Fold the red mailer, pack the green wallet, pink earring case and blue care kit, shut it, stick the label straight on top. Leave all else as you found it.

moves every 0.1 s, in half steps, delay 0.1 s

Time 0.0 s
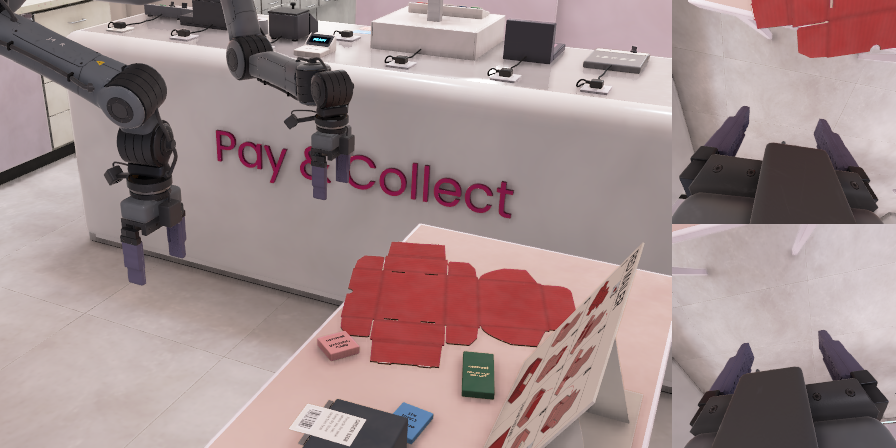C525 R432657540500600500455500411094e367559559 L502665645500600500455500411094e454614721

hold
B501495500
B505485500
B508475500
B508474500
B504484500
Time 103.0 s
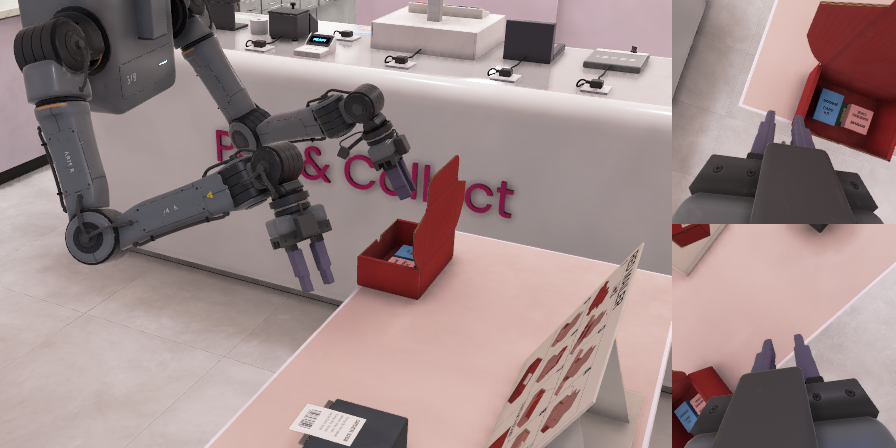C525 R495669545532588464413511451029e399659574 L544671648545588485468500405026e455656712

B505510454
B504508463
B503506473
B502504484
B500501493
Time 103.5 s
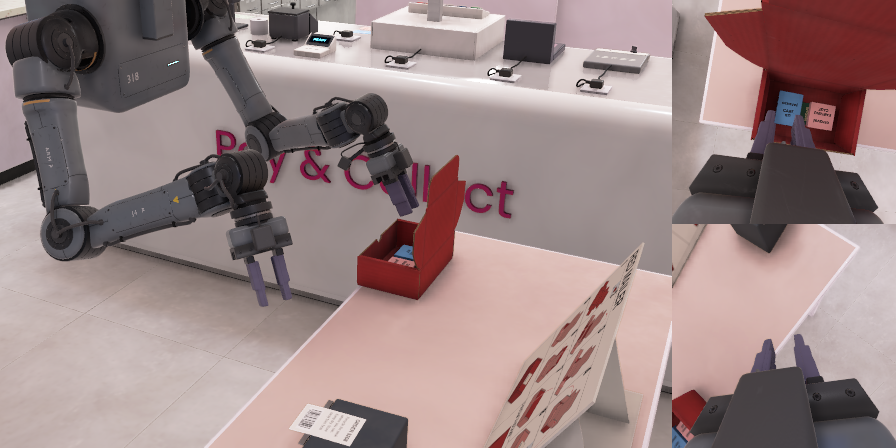C525 R480669535526588459407511464029e387659577 L543671629542588479455500411026e465656704

hold
hold
hold
hold
hold
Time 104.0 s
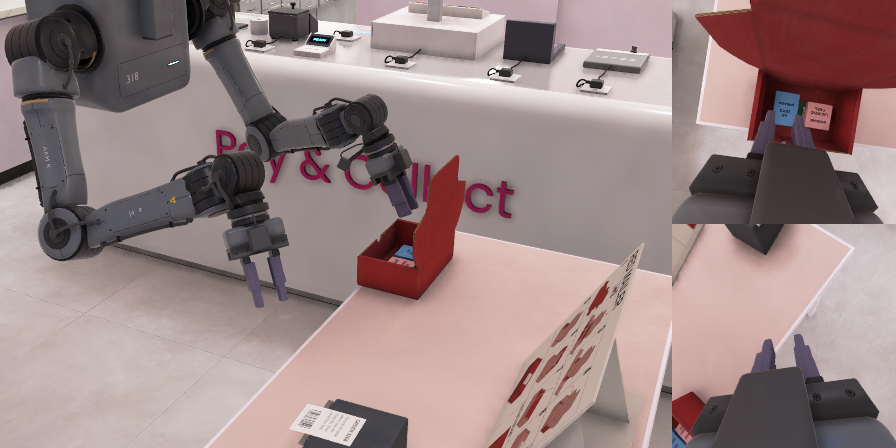C525 R478669534526588459407511465029e386659577 L542671628542588478454500411026e466657703

hold
R516496509498484499500 L513496512500516500504
R534490517497468498500 L527490527500532500500
R541490525497464498500 L533490534500536500500
R540490524497464500500 L531490532500536500500
R539490521496464502500 L529492531500536500500
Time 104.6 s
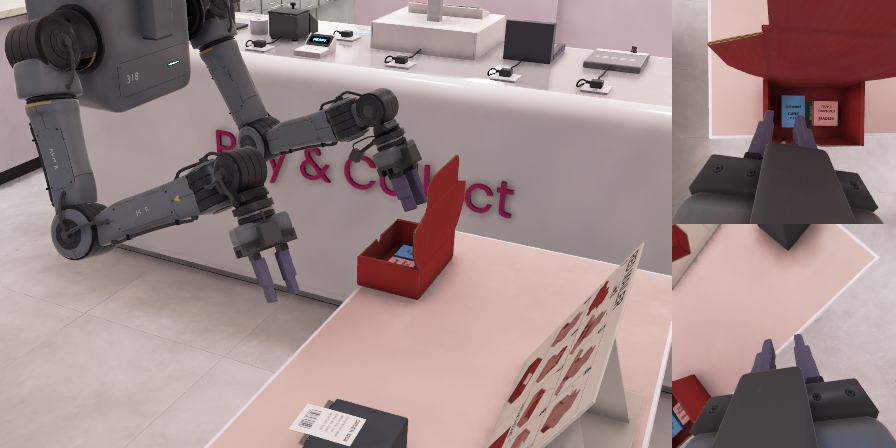C525 R484668537534587463415511448029e390661584 L547669632537588471438500421030e461657698

R539488521499462502500 L531490532500536500500
R540490524499462502500 L531490532501536498500
R540490524499464502500 L531488532501536498500
R538490523497464500500 L529490531500536500500
R538490523497464500500 L530488530500536500500
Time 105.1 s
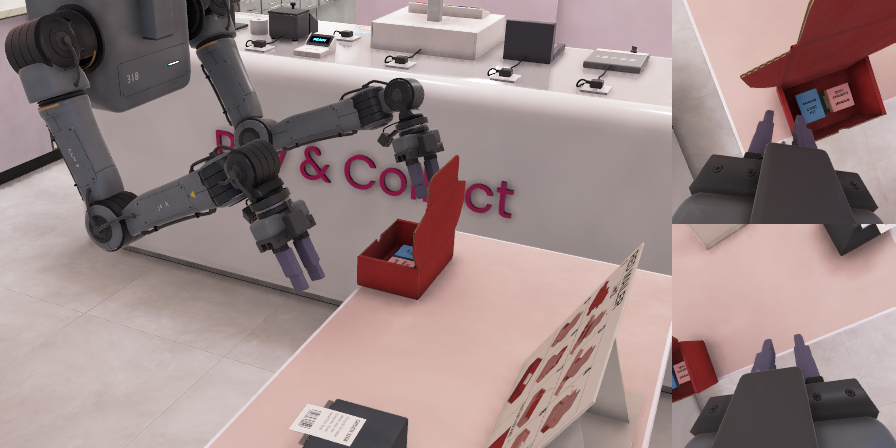C525 R494665543543587474436509424029e403661596 L554667640526588461417500445030e461652687

R537490524497464500500 L530486527502534501500
R537490524497464500500 L531484522502534501500
R537488524497464498500 L531482518501536498500
R537488524497462498500 L532480514501536498500
R537490524496462499500 L532476506500536500500
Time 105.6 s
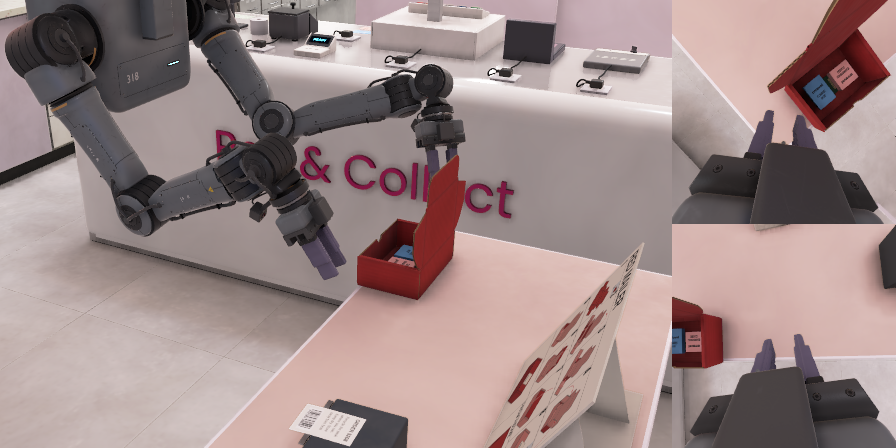C525 R505662550550586490469506405029e415657606 L563663648510588454402500480030e473641683

R538490523496464499500 L533472499500536500500
R536490521496464499500 L529472491500536500500
R535490523496464499500 L523478485500536500500
R532490524499464502500 L516486475500534500500
R532490524499464504500 L508492469500532500500
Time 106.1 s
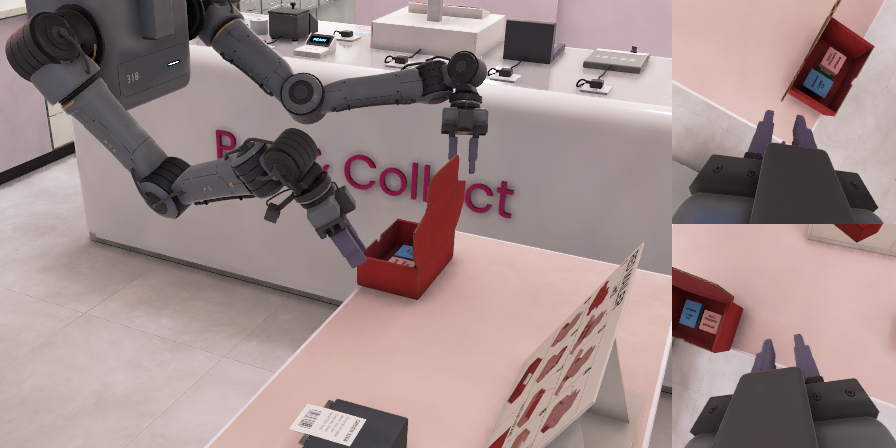C525 R515659556552586504505502400029e426649610 L571656647493588454401500515030e489626685

R534490522499464504500 L504498478500520500500
R532490524500464503500
R531490525499464502500
R532490524497464500500
R534490522497464500500
